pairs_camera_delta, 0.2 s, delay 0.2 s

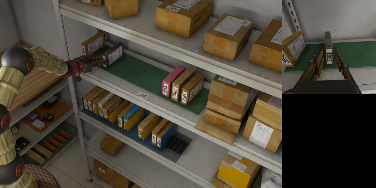R -217 -188 1764, 57 -24 78, 79 41 -45, 39. Base. Camera 1483, 0 -75 -67

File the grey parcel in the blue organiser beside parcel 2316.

position x=+11 y=-6 z=+14 rotation rx=+0.2 ry=+0.0 rz=-0.1 | base forward=+0 left=+0 turn_left=+0.0
